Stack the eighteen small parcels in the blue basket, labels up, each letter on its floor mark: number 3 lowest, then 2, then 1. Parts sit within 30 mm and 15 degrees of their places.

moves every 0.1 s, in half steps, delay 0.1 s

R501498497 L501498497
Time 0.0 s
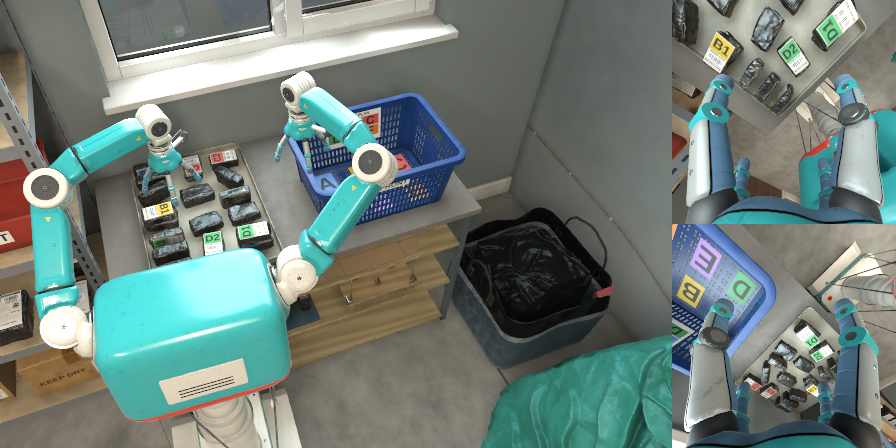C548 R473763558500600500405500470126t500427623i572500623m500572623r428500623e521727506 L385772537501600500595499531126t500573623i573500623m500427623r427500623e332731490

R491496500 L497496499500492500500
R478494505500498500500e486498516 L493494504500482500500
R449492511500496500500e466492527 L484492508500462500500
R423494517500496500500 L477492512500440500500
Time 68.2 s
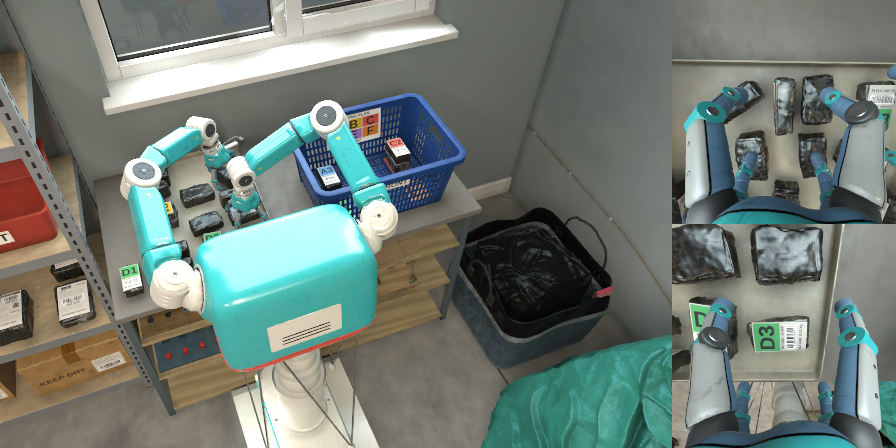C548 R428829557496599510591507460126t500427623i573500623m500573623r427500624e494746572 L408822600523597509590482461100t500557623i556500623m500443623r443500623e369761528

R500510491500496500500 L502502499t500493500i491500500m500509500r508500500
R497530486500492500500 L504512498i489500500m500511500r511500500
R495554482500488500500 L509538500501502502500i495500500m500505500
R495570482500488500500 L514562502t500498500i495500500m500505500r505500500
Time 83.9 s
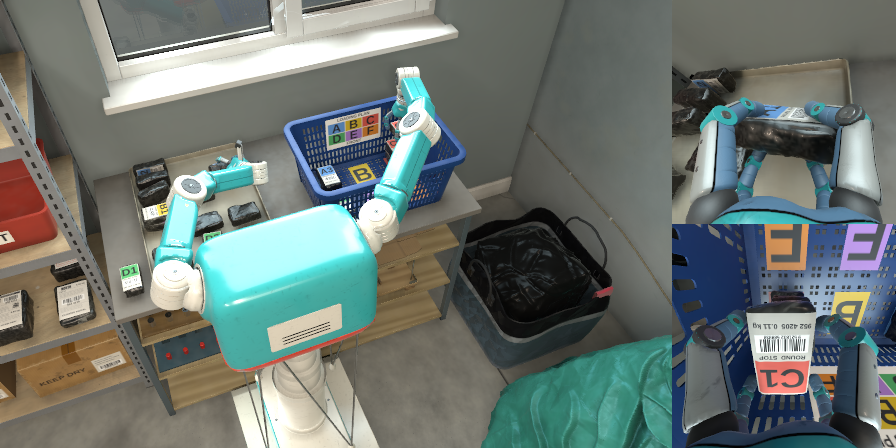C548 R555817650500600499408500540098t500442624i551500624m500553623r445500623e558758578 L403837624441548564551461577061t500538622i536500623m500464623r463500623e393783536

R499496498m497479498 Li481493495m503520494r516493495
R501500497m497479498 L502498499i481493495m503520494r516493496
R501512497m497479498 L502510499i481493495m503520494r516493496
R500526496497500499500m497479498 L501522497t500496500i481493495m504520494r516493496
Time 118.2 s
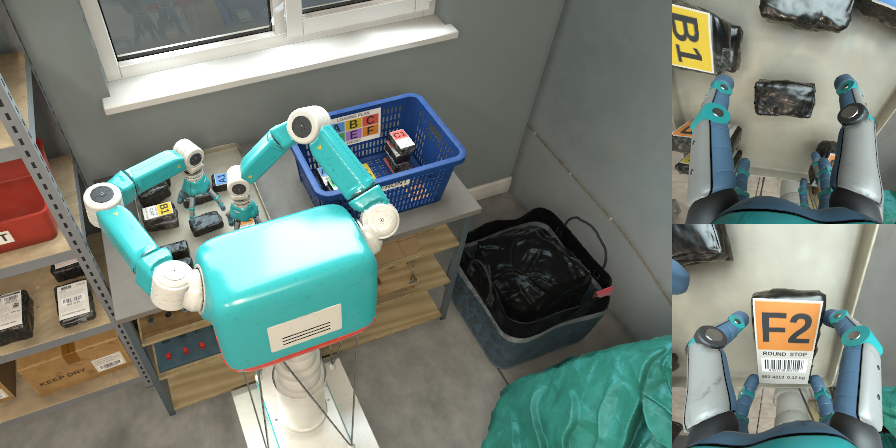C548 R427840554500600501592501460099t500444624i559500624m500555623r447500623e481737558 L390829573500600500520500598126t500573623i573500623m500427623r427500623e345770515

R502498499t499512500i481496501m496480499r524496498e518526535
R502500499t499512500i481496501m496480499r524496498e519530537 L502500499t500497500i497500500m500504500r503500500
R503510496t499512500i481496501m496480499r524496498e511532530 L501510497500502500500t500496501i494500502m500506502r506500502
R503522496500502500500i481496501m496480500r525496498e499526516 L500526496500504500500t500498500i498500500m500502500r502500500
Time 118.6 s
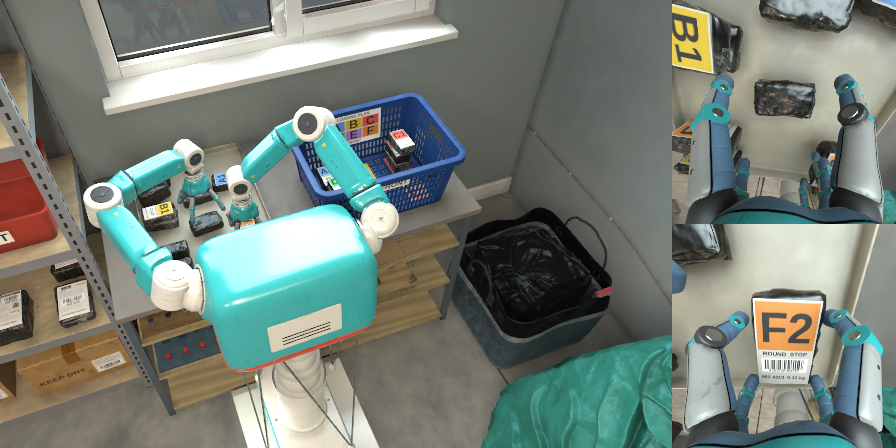C548 R427840554500600501592501460098t500444624i559500623m500556623r447500623e484743565 L390829573500600500520500598126t500571623i571500624m500429623r429500624e345770515

R502534495i481496501m496480500r525496498 L497550495500506500500t500496501i494500502m500506502r505500502
R502538495498502501500i481496501m496480500r524496498 L496566497500508500500t500500499i500500499m500499499r500500499
R503530496t499511500i481496500m496480499r523496498 L498566496t500496501i495500501m500506501r505500501
R501516497i481496500m496480499r523496498 L499558498502504499500t500501499i502500498m500498499r498500498
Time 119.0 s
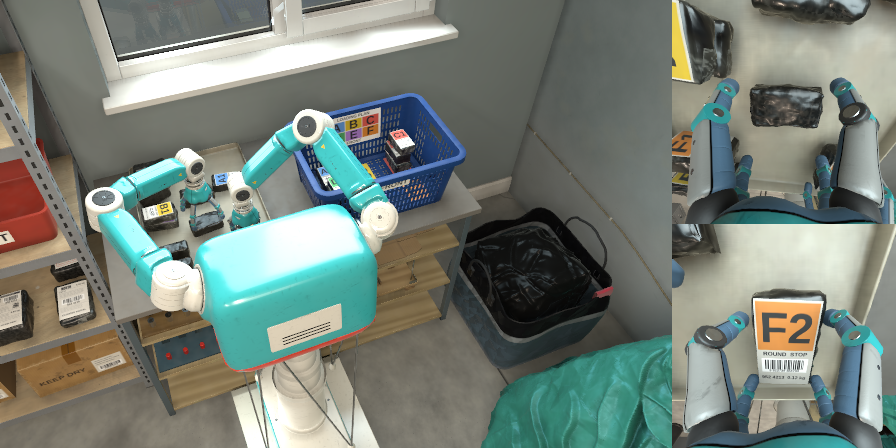C548 R428848554500600500591500458098t500444624i559500623m500556623r447500623e482748566 L389842572500600500525500597122t500568624i567500625m500433624r433500625e345777516

R501504497t499512500i481495500m496480499r524496498 L501540497i503500499
Rt499512501i481495501m496480500r524496498 L501524497m500496499
Rt499512501i481495501m496480500r523495498
Ri482495501m496480499r523495498
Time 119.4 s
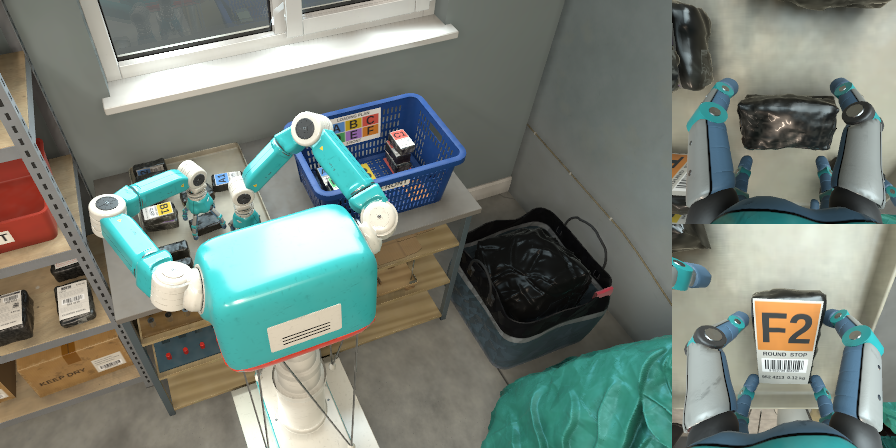C548 R428850553499600500591500458098t500444624i559500623m500556623r447500623e482749566 L389850572501600500526500597124t500569623i569500624m500432624r431500623e345781516

Rt499512500i482495501m496480499r524495498
Rt499512500i482495501m496480500r524495498
Rt499509500i485497501m497484500r519497499 Lt500496500i497500500m500503500r504500500
Rt500504501i494499501m499494501r507499501 L499498498t500487500i489500500m500511500r512500500
R501494497t500499500i501500500m500501500r499500500 L499500498i489500500m500511500r513500500
Rt500498500i502500500m500502500r498500500 Lt500491500i490500500m500510500r512500500
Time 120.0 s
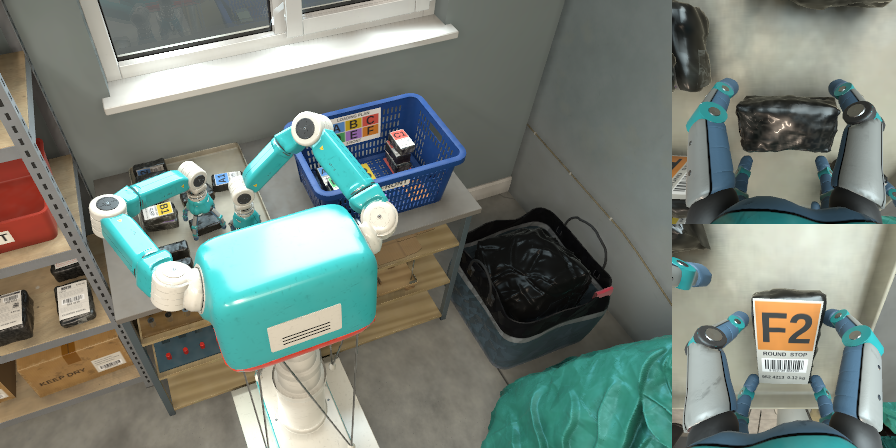C548 R428850553499600500591500458100t500443624i560500623m500556623r446500623e482749566 L389850572501600500526499597110t500561623i563500624m500437624r438500623e345781516

R499494498t500497500i503500500m500503500r497500500 Lt500495500i490500499m500510499r505500500
R499484498t500496500i503500500m500504500r496500500 L502498499t500504501i498500500m500502500r504500501
R502470499501502502500t500489499i511500500m500511500r486500500 Lt500499501i491500501m500509501r513500501
R507446505497508508500t500488499m500513500r484500500 L502492499t500492502i482500501m500517501r522500500
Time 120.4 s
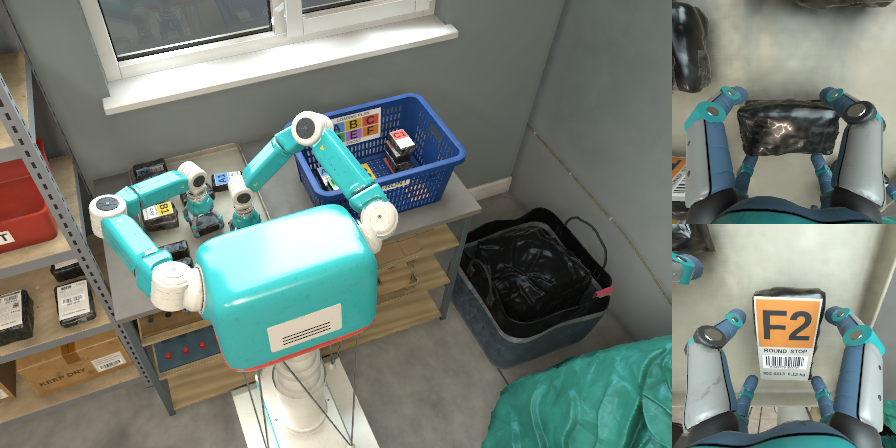C548 R427847553499600500591501458108t500439624i564500623m500560623r443500624e483747566 L389850572501600500526499597101t500558624i558500623m500444623r443500623e345781516

R511424517492518515500t500490499i507500500m500511500 L501484497t500488501i478500500m500520500r523500499
R519406533483532529500 L504466498501500497500i479500500r520500499
R528394544474546541500 L507446501503500492500
R535390554464554548500 L514420506509502479500e480470479
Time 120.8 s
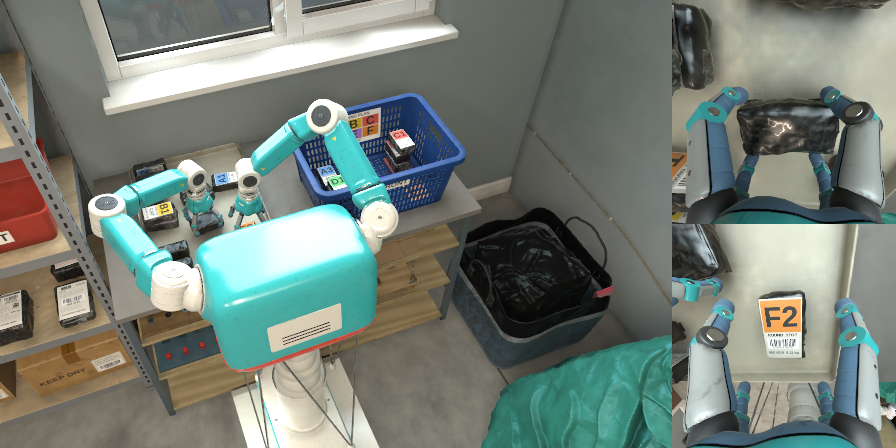C548 R430830559482598493581510442126t500427623i573500623m500573623r427500623e505737572 L389846572502600501526499597098t500557624i557500623m500446624r446500623e344779515

R537392558456558550500 L525402509516504465500e473472469
R536394560446556548500 L536392513523506445500e462492457
R534396561441552547500 L545388517530506432500e461510455
R535406563435546543500 L549390520532508427500
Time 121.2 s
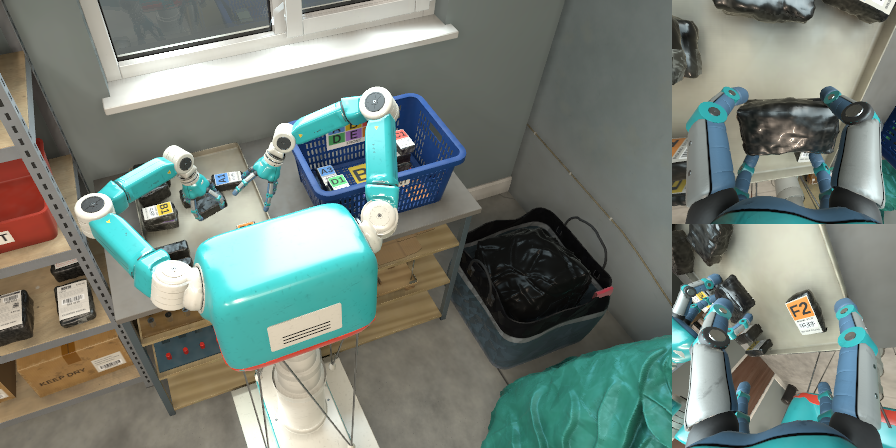C548 R436807571442578477544506411126t500427623i573500623m500573623r427500623e540744578 L396825575534593514525477594098t500557624i556500624m500446624r446500623e337776506

R533408564430542543500 L551386521534508423500
R534422561426534541500 L553390520537506420500
R534432561424526540500 L556392521540504421500
R530446557425518537500 L554404521537504424500
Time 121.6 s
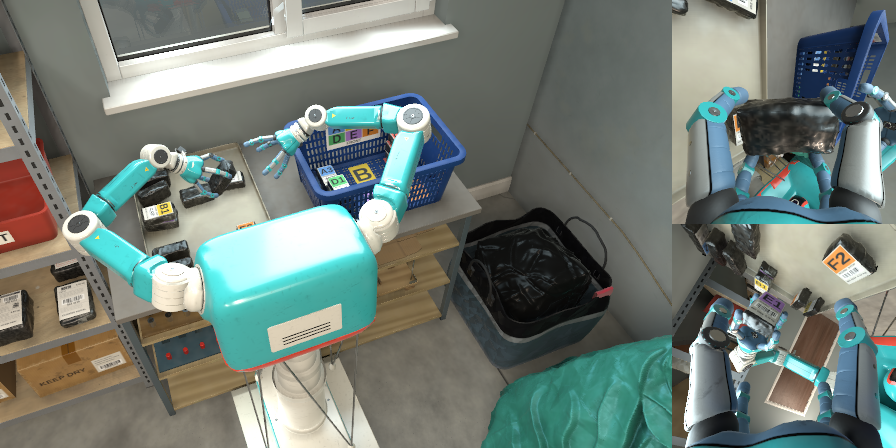C548 R443787585415540466521466408126t500427623i573500623m500573623r427500623e558761579 L409800580579552532505443582098t500557624i556500624m500446624r446500623e333789501

R527458551429512533500 L550416519534502431500i479501500m501518500r520501499
R519472537445506524500 L537438515525500449500i479501500m501518500r520501499
R512482523465502516500 L524462508516500467500i479501500m501518500r520501499
R505490509484500508500 L513480502509500482500i479501500m502518500r520501499
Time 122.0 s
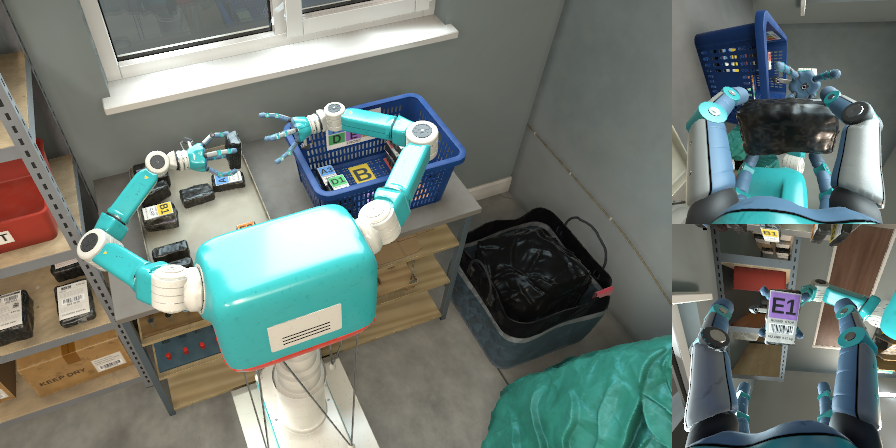C548 R448779595407504463524432431126t500427623i573500623m500573623r427500623e561773579 L418783585593506537477430568098t500557624i556500624m500446624r446500623e339805504

Li479501500m502518500r520501499
L502496499i479501500m502518500r520501499
R501498497500500500500 Li479501500m502518500r520501499
Li479501500m502518500r520501499
Li479501500m502518500r520501499
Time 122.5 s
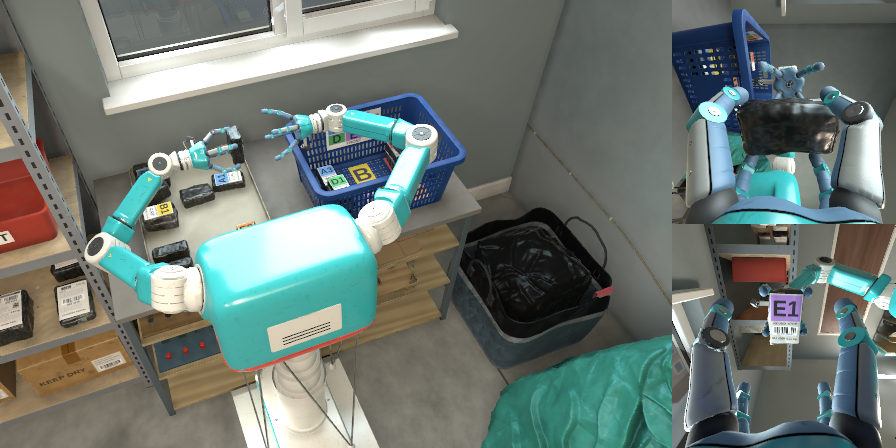C548 R448778596407500463526430434126t500427623i573500623m500573623r427500623e561774580 L419782585593500537474430566098t500557624i556500624m500446624r446500623e340806504

R493498495 Li479501500m502518500r520501499
R478498489 Li479501500m502518500r520501499
R459498481498500501500 Li479501500m502518500r520501499
R435498471 Li479502500m502518500r520501499
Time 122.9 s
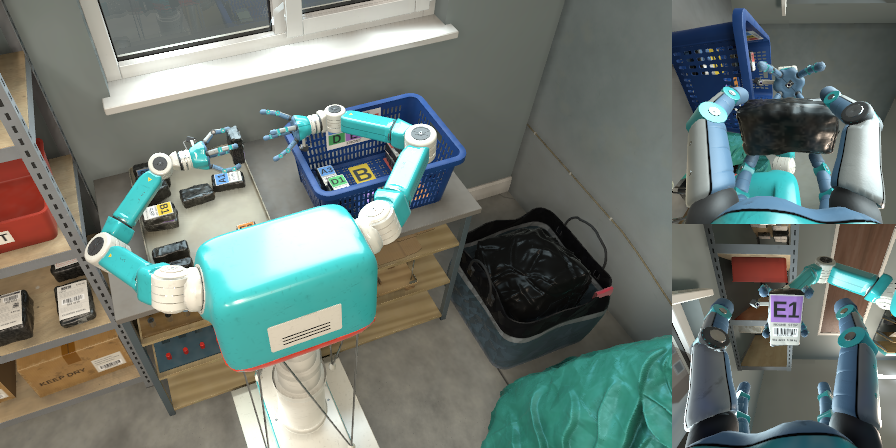C548 R445778595407500463526429434126t500427623i573500623m500573623r427500623e558774581 L419782585593500537474430566098t500557624i556500624m500446624r446500623e340806504

R422498466e443500521 Li479502500m503518500r520502499e500500500
R423498468 Li479502500m503518500r520502499
R439496473 Li479502500m503518500r520502499
R461496482 Li479502500m503518500r520502499
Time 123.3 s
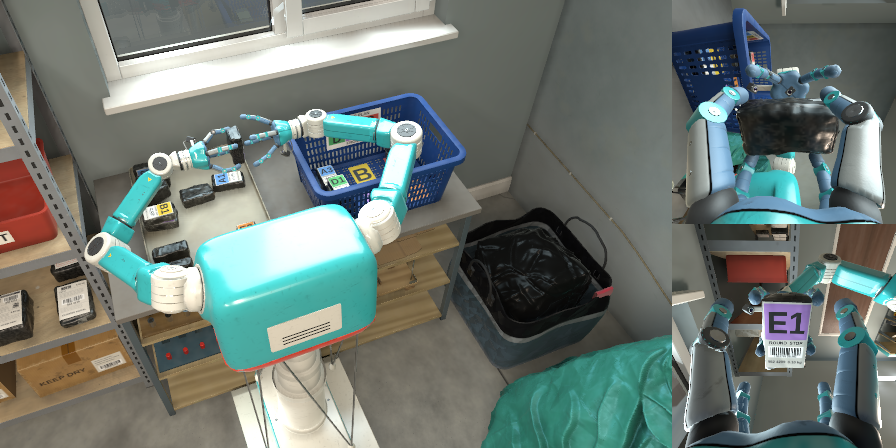C548 R429778588407500463526429435126t500427623i573500623m500573623r428500623e546775585 L419782585593500537474430566098t500557624i556500624m500446624r446500623e340806504

R481496490 Li479502500m503518500r520502499
Li479502500m503518500r520502499
Li479502500m503518500r520502499
Lt501490501i479502500m503518500r520502499
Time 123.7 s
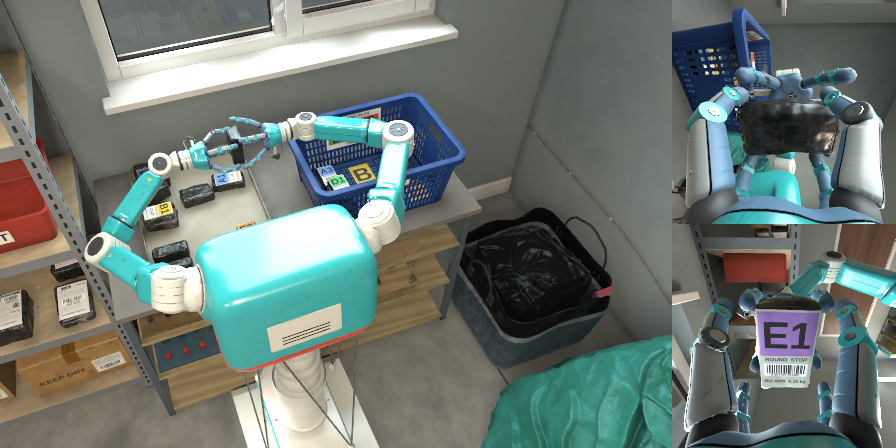C548 R425778587407500463526429435126t500427623i573500623m500573623r428500623e544775586 L419782585593500537474430566098t500557624i556500624m500446624r446500623e340806504

Lt501490501i479502500m503518500r520502499
R499496498t500508500i492500500m500492500r507500500 Lt501490501i479502500m503518500r519502499
Rt500512500i488500500m500488500r512500500 Li479502500m503518500r519502499
Rt500511499 Lt501489501i479502501m503518500r519502500
R499498498t500509499i490500499m500491499r510500499 Lt501489501i479502501m504518500r519502500
Rt500507500m500490499r510500499 Lt501489501i479502500m504518500r519502499
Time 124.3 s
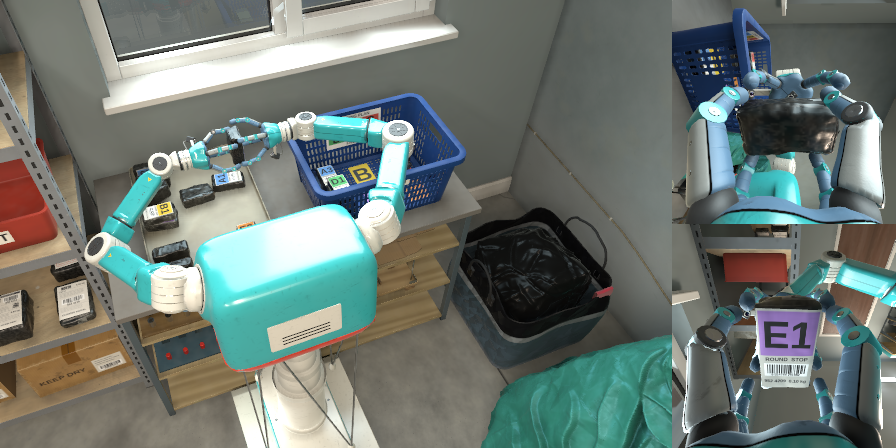C548 R425778587407500463526429435109t500439623i562500623m500562624r439500624e544775586 L419782585593500537474430566098t500557624i556500624m500446624r446500624e340806504

Ri502500500m500501500r510500500 Lt501489501i479502500m504518500r519502500
Rt500505500r505500500 Lt501489501i479502500m504518500r519502500
Rt500506500r499500500 Lt501489501i478502500m504518500r519502500
Rt500498501i490500501m500490501r507500500 Lt501489501i478502500m504518500r519502499
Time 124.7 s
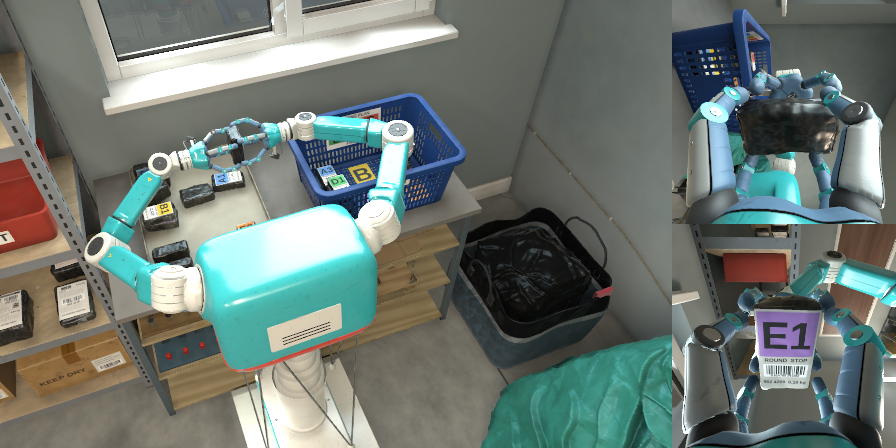C548 R425778587407500463526429435103t500446623i563500623m500562623r446500623e544775586 L419782585593500537474430566098t500557624i556500624m500446624r446500624e340806504

Rt500502501i480500501m500480501r515500500 Lt501489501i478502500m504518500r519502499
Rt500509501i472500500m500473499r524500498 Lt501489501i478502500m504518500r519502499
R501496497500500500500m500475499 Lt501489500i478502499m504517499r519502499
Lt501489500i478503499m504517499r519503499
R502498499i477500500 Lt500494500i488501500m502510500r510501500
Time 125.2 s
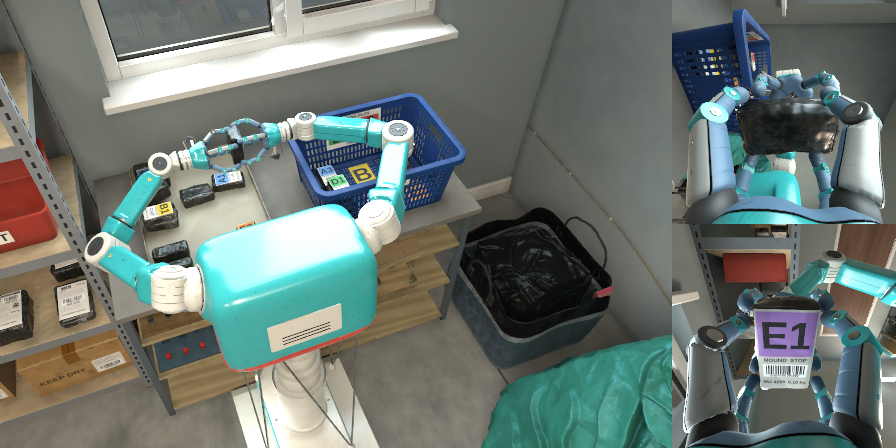C548 R425778586407500463526429435097t500447624i558500623m500557623r447500623e544775586 L419782585593501538474430566099t500558624i557500624m500446624r446500624e340806504

L500498496t500499500i499500500m500501500r501500500
R503498501 Lt500501500i501500500m500499500r499500500
L498496496t500503500i502500500m500497500r497500500
R504496500 L495496496t500504500i503500500m500497500r497500500
R507496501 L489496492t500507500i507500501m500492500r491500500
R513496504502500499500 L476498488501500502500t500513499i514500500m500485500r484500500
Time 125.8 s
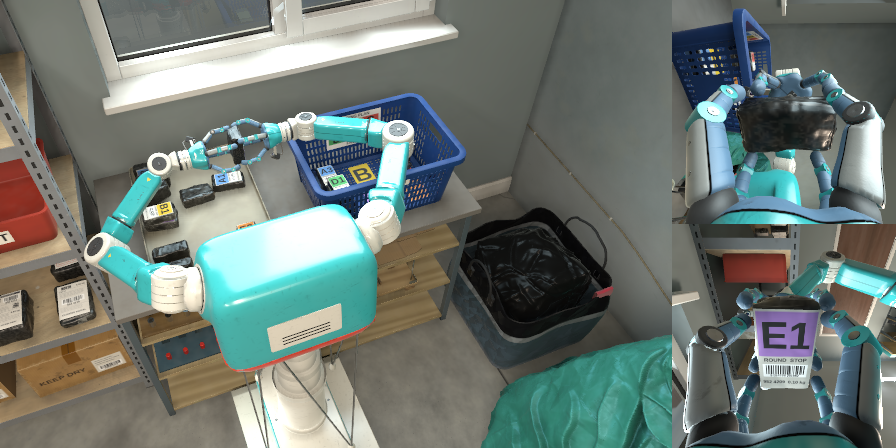C548 R425778587407500463526429435097t500447624i557500624m500557623r447500623e545775585 L418782585593500537474430566108t500563624i562500624m500441624r442500624e339806503

R527496508505500497500 L456502485498500505500t500510499i513500499
R532502510515500494500 L442510488494500514500i506500499m500491499r492500499
R527512508530498489500 L434520498489498531500r498500499
R512526505546494480500 L434538516481498550500
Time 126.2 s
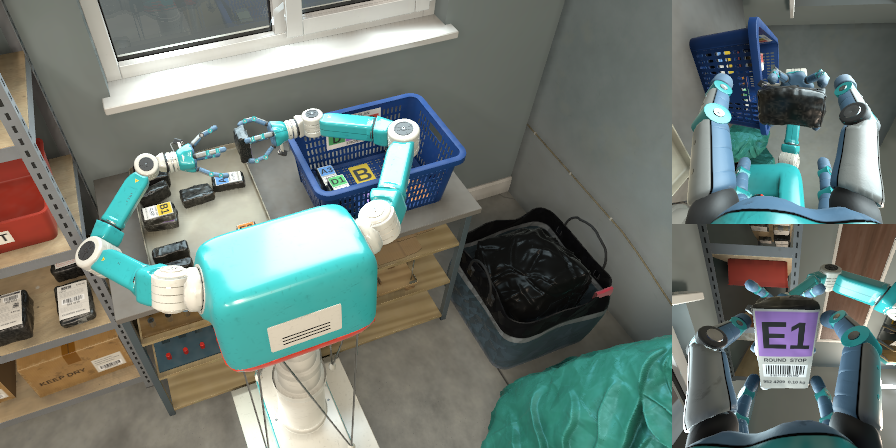C548 R431780589407509463523436427097t500447624i557500624m500557623r447500623e549771584 L406785583592513538482430569126t500573623i573500623m500428623r428500624e334801499

R491542500562488472500m499476500 L438556532474496568500
R478558496573482467500m499476500 L443570543471494578500
R474570493574476464500m499476500 L444578547469494584500
R474578493571472463500m498476500 L446584548469494584500
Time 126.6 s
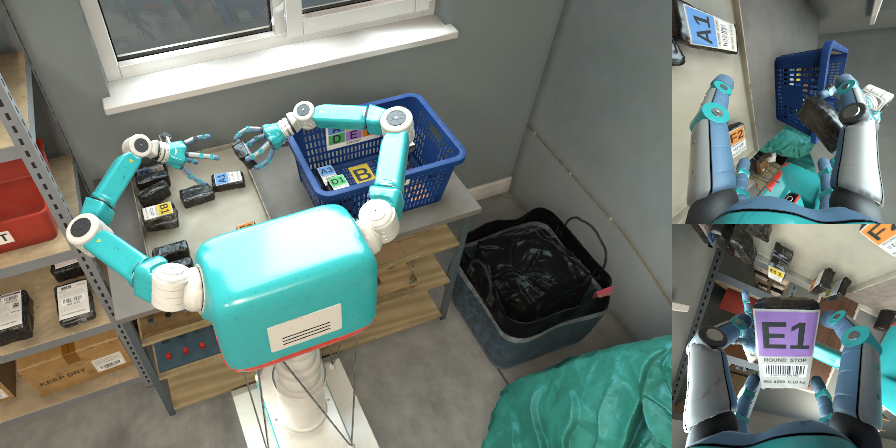C548 R427794589419548466524475406097t500447624i557500624m500557623r447500623e539758583 L393801591568567531515446582126t500573623i573500623m500427623r428500623e337782507

R471582492570464461500m498476500 L446588548472492585500
R471582492565458460500m498476500 L450590546475492581500
R470580491559454458500m498476500e386466480 L456586541477494573500
R471582492554450456500m498476500 L467574533481496559500
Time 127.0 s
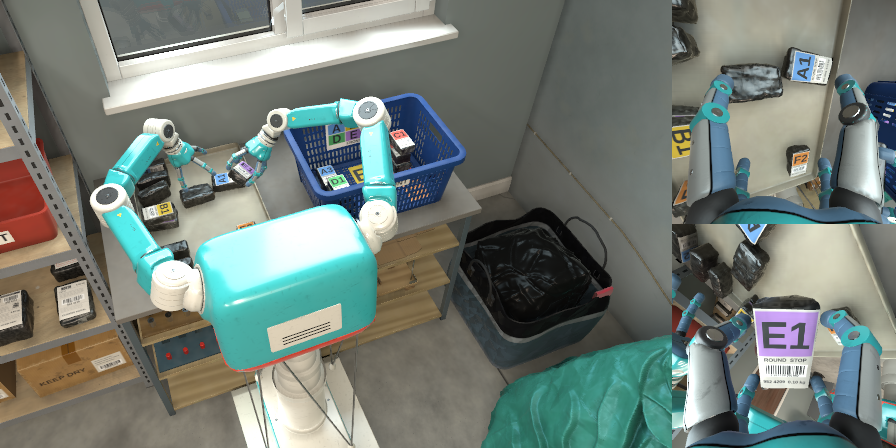C548 R422814588448582478551509414098t500447624i557500624m500557623r447500623e517749581 L380822601516597516534479592126t500573623i573500623m500427623r428500623e354773522

R469582492548446454500m498476500 L480552522487498540500
R470580491541446454500m498476500 L490530512493498522500
R473574492533448456500m498476500 L496512505498500510500
R477560491525458462500m497476500
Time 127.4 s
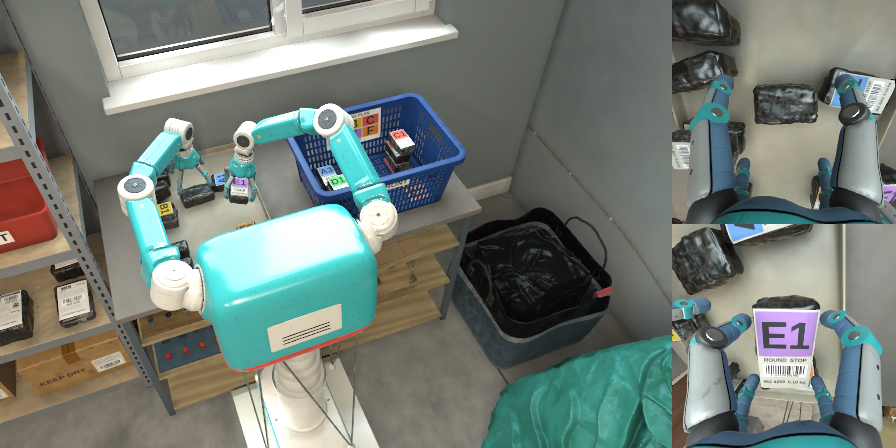C548 R416832587486599493584508446098t500447624i557500624m500557623r447500623e490754574 L376830605496599510536492593126t500573623i573500623m500427623r428500623e363775528

R485542492516470474500m497476500
R491522496508482485500m497476500
Rm497476500
R499498498502500499500m497476500
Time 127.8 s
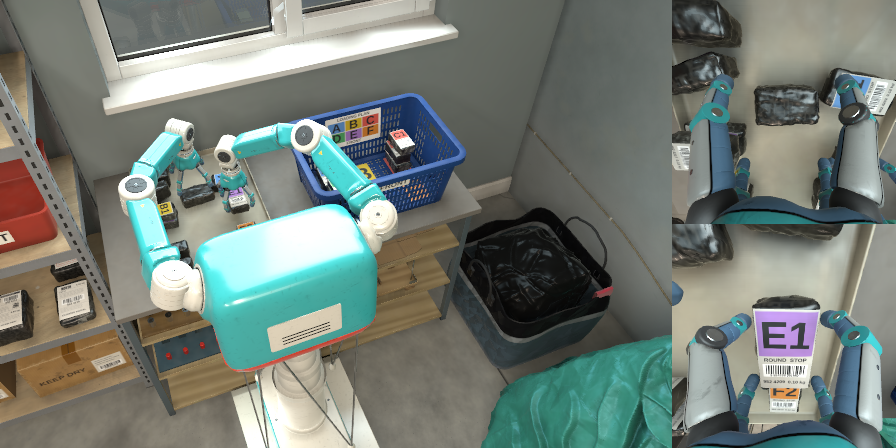C548 R414839587500600500592500460098t500447624i557500624m500557623r447500623e480760569 L376830605496599510536492593126t500573623i573500623m500427623r428500623e363775528

Rm497476500
Rm497476500
R501504497m497476500 L501504497
R502518499m497476500 L501518497
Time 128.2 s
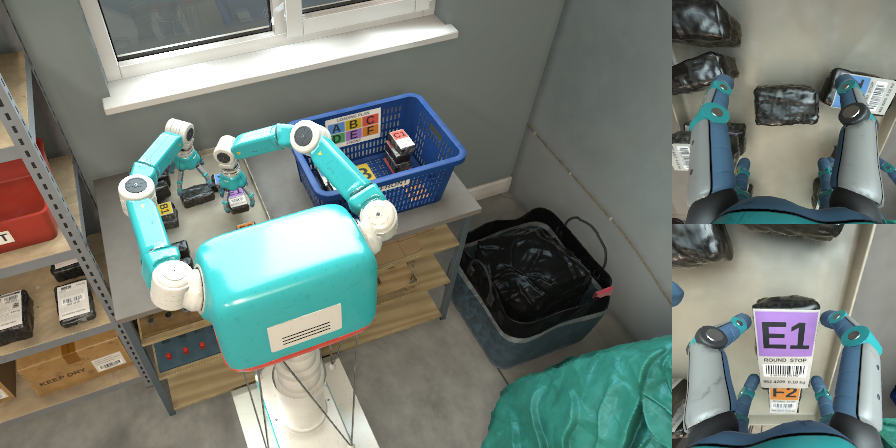C548 R414840587500600500592500460098t500447624i557500624m500557623r447500623e480760569 L376830604496599510536492593126t500573623i573500623m500427623r428500623e363775528

R502532499499502503500m496476500 L501536497500498500500
R502540499500502504500m496476500 L501558497
R501538497m496476500 L501568497
R501524497t499509500i478499500m496476500 L501562497
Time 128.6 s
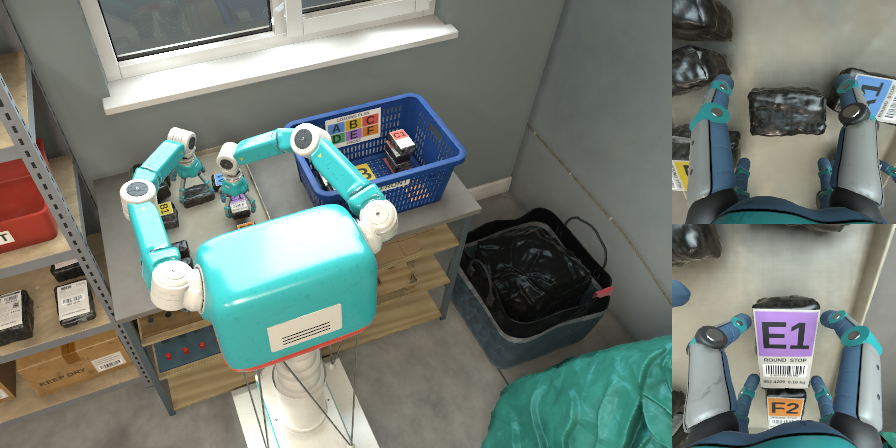C548 R415848587498600500591502459098t500447624i557500624m500557623r447500623e480764571 L376842604496599510535493593126t500573623i573500623m500427623r428500623e363781528

R501510497t499509500m496476500 L498548496
Rt499509500m496476500 L499532498
Rt499509500i478499500m496476500 L502516499
Rt499509500i478499500m496476500
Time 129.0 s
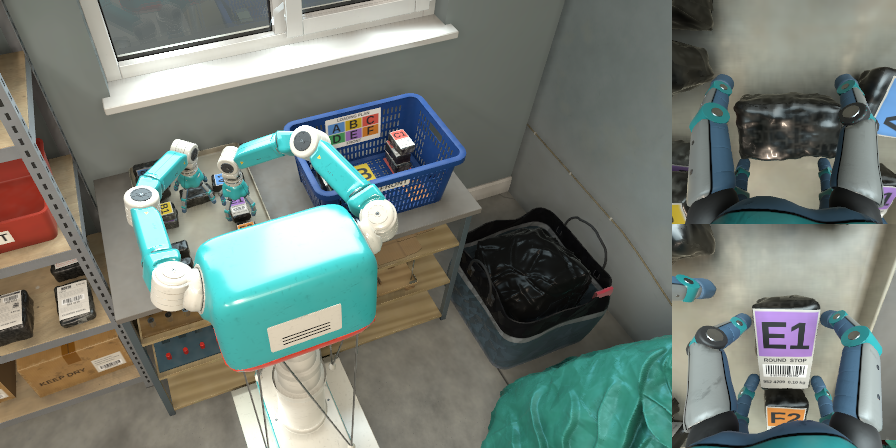C548 R414850587498600500591502459098t500447624i557500624m500557623r447500623e480765570 L376851604496599510535492593126t500573623i573500623m500427623r428500623e364786528

Rt499509500m496476500
Rt499509500i479499500m496476500
Rt499509500i479499500m496476500 L499496498
Rt499509500i479499500m496476500
Rt499507500i483499500m497481500r518499499 Lt500496500i497500500m500503500r504500500
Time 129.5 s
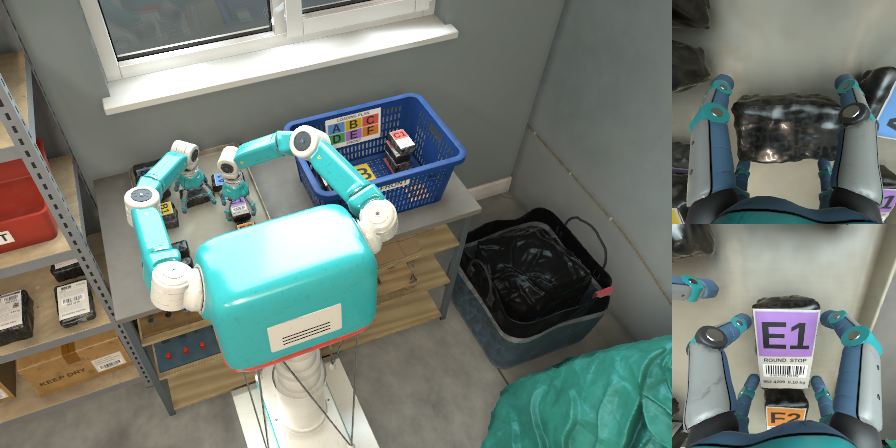C548 R414850587498600500591502459098t500447624i557500624m500557623r447500623e480765570 L375851604496599510535492593126t500573623i573500623m500427623r428500623e364786528

R502498499t500503500i494500501m499493501r507500500 L502498499t500488500i488500500m500512500r512500500
R502496499t500499500i501500500m500501500r499500500 L502500499t500488500m500512500r512500500
Rt500498500i502500500m500502500r498500500 Lt500489500i489500500m500511500r511500500
Rt500497500i503500500m500503500r497500500 Lt500493500i490500500m500511500r511500500
R499484498t500496500i504500500m500503500r496500500 Lt500494500i489500500m500510500r510500500
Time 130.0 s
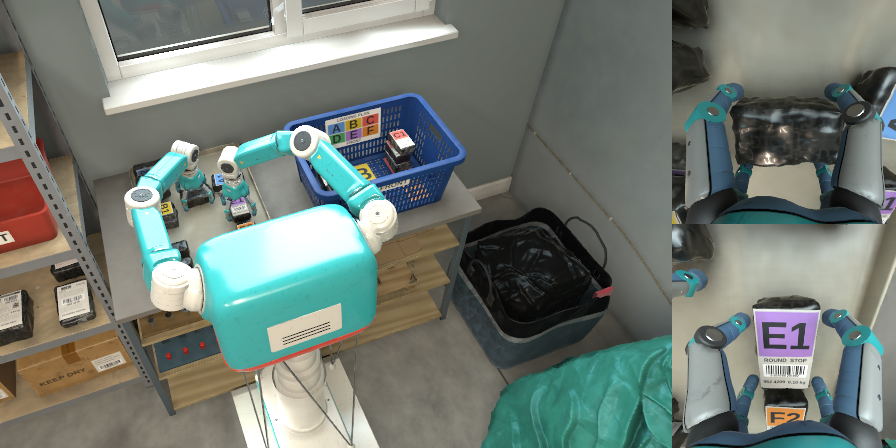C548 R415849587498600500591502459102t500445624i560500623m500560623r445500623e480765571 L376851604496599510535492593106t500560623i560500623m500440623r441500623e364786528

R502470499499502503500t500486499i512500500m500512500r485500500 Lt500502501i495500501m500505501r506500501
R507446501497510508500t500486500i512500500m500512500r482500500 Lt500496502i487500501m500513501r514500501
R515424503493518517500i508500500r486500500 Lt500489503i478500501m500522501r522500501
R529404508482532530500t500494500r495500500e585432528 L501486497m500521500r521500500
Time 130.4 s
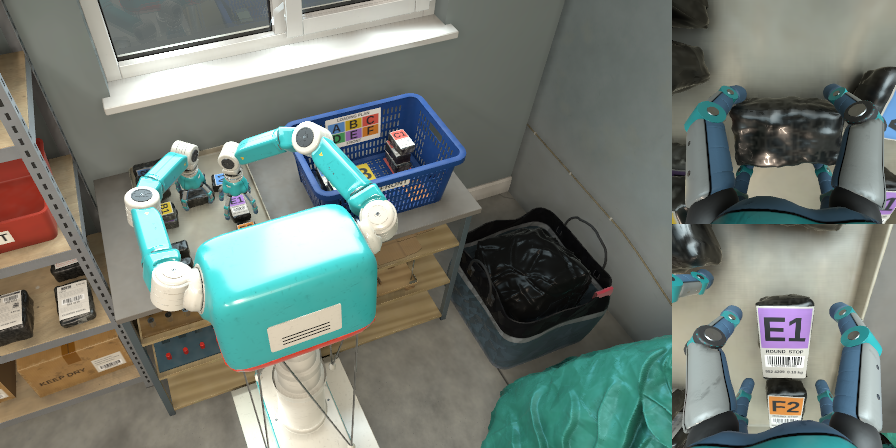C548 R415841587494600499589505454126t500431624i572500623m500572623r429500623e486757573 L376851604496599510535492593104t500561624i558500624m500443624r443500623e364786528

R541396510472546542500t500497499e620434535 L501474497t500488501
R551392512463554546500m500499500r501500500 L507450496502500495500r520501500
R554392513453556549500 L516428492506500486500i480501500r520501500
R555394514446556548500 L528408485514500470500i479501500r520501500
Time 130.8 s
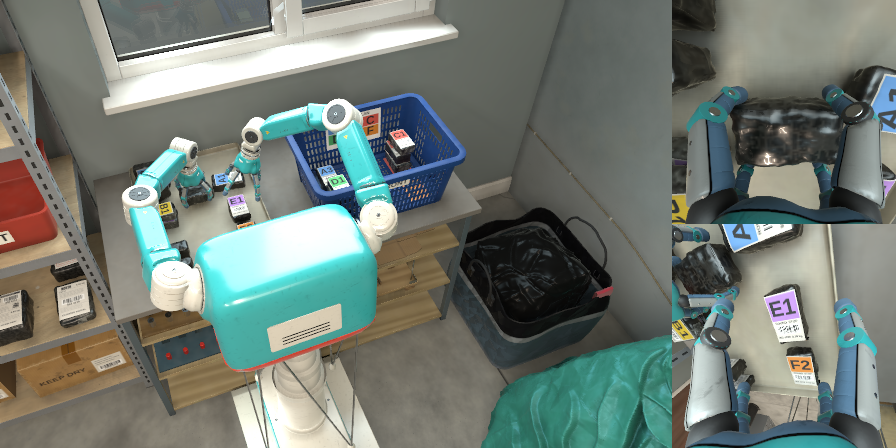C548 R424819589461591485564515424126t500427623i573500624m500573623r427500623e516747580 L377844604499599511535490593103t500559624i557500624m500443624r444500624e360781527

R555396514441552547500 L544396477520500456500
R552402513435546543500 L556392469525500444500i479501500r520501500
R552410513429540541500 L564390467528502436500i479501500r520501500
R552420513424532540500 L569392464529502431500i479502500r520502500
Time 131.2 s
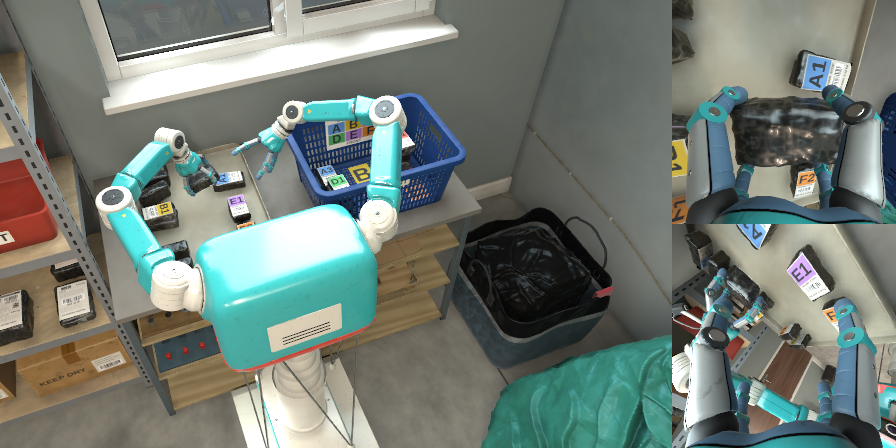C548 R434796592426560471528489405126t500427623i573500624m500572623r427500623e544754581 L388822599533591526527464590103t500559624i557500624m500443624r444500624e344778515

R552432513423526538500 L574394464532502427500i479502500r520502500
R547446512426520536500 L575396463533504424500i479502500r520502500
R541458510432512533500 L578400464532504423500i479502500r520502500
R531472508446506526500 L576410465531502425500i479502500r520502500
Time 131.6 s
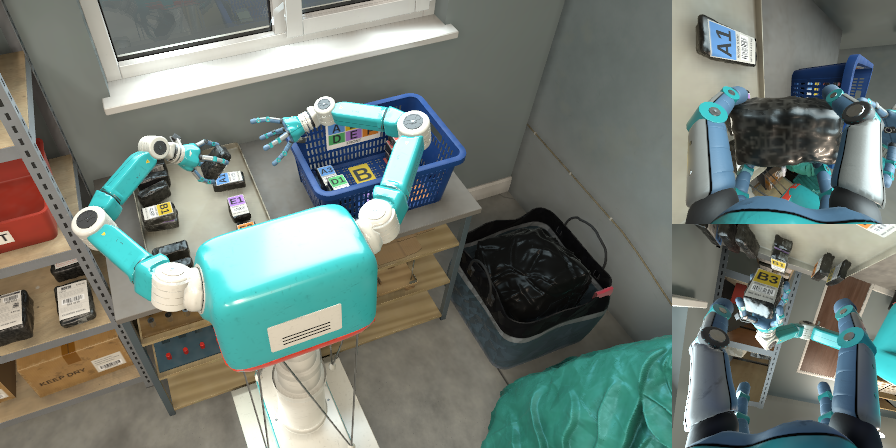C548 R444782595408518464521444420126t500427623i573500624m500572623r427500623e558767580 L405799592574552543501436577103t500559624i557500624m500443624r444500624e335789504

R521484505465502516500 L571420467529502431500i479502500r520502500
R511490499483500507500 L553440472523502445500i479503500r520503500
R504496498495500503500 L535462482516502465500i479503500r520503500
L518480491509502482500i479503500r520503500
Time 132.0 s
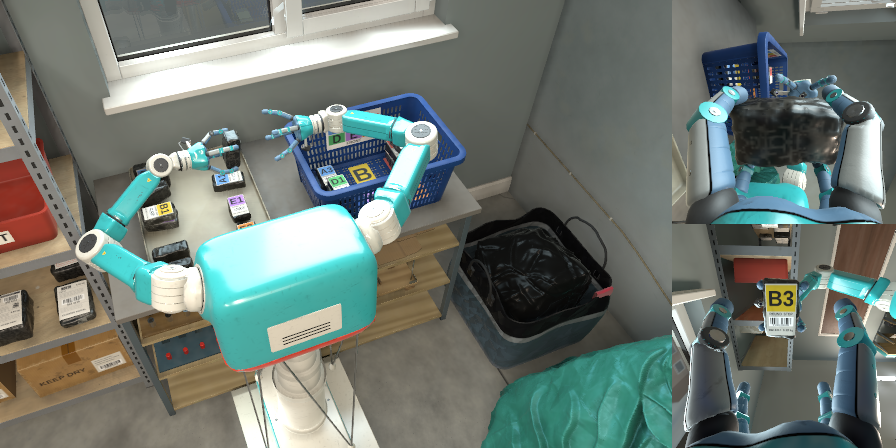C548 R448778596407500464526429434126t500427623i573500624m500572623r427500623e561771579 L418783586588506547470429564103t500559624i557500624m500443624r444500624e337805502

L507492496i479503500r520503500
Li479503500r520503500
L502498499500500500500i479503500m501520500r520503500
R501496497497500499500 Li479503500m501520500r520503500
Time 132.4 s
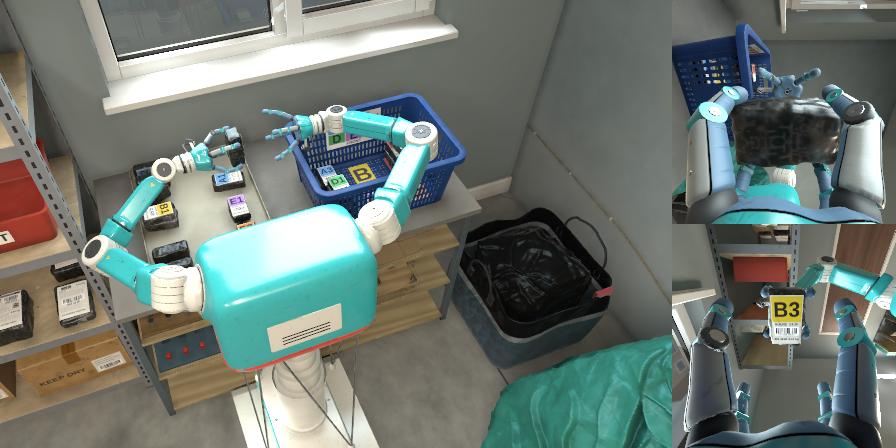C548 R448779596407500464526430434126t500427623i573500624m500572623r427500623e561771579 L420781585588500547467430563103t500559624i557500624m500443624r444500624e338807502

R498496496488500495500 Li479504500m501520500r520504500
R493496495477498490500 Li479504500m501520500r520504500
R486496491455498483500e486480503 Li479504500m501520500r520504500
R484498490435500475500 Li479504500m501520500r520504500
